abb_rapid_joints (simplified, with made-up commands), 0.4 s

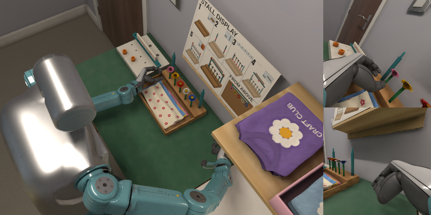R joints 75 38 -116 58 48 34 78, 608 -175 83, 12 75 -65, 90 19 39, 0, tips 21 44 80, 18 47 124, 6 44 75. L joints 7 6 -10 91 -61 -30 151, 585 259 94, 92 -32 -24, -33 -94 -1, 26, tips 15 -26 124, 21 -68 126, 4 -67 125. Torso joints 314. Base. Camera 64 -550 1399, 28 42 -86, 85 -53 2
T_ROB_R: MoveAbsJ [74.9,37.6,-116.0,58.3,47.8,33.8,77.6], v10, fine, tool0;
T_ROB_R: g_MoveTo 0.0;
T_ROB_R: Set_thumb [21.1,43.8,80.4];
T_ROB_R: Set_index [17.7,47.4,124.4];
T_ROB_R: Set_middle [5.7,43.5,74.9];
T_ROB_L: MoveAbsJ [7.4,6.4,-9.9,91.0,-61.1,-30.5,151.0], v10, fine, tool0;
T_ROB_L: g_MoveTo 26.2;
T_ROB_L: Set_thumb [14.8,-26.1,124.4];
T_ROB_L: Set_index [21.1,-67.5,125.8];
T_ROB_L: Set_middle [4.2,-67.2,125.2];
Set_torso [314.0];
Set_base [0.0,0.0,0.0];

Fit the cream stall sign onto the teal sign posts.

T_ROB_R: MoveAbsJ [73.1,39.3,-111.0,63.6,51.0,29.3,71.4], v60, fine, tool0;
T_ROB_R: Set_thumb [21.1,43.9,80.5];
T_ROB_R: Set_index [17.7,47.4,124.7];
T_ROB_R: Set_middle [5.7,43.5,74.8];
T_ROB_L: MoveAbsJ [6.1,21.3,-16.5,99.6,-39.0,-31.0,135.5], v150, fine, tool0;
T_ROB_L: g_MoveTo 26.5;
T_ROB_L: Set_thumb [14.9,-25.2,124.4];
T_ROB_L: Set_index [21.1,-67.6,125.8];
T_ROB_L: Set_middle [4.3,-67.2,125.2];
Set_base [-0.1,0.0,0.0];
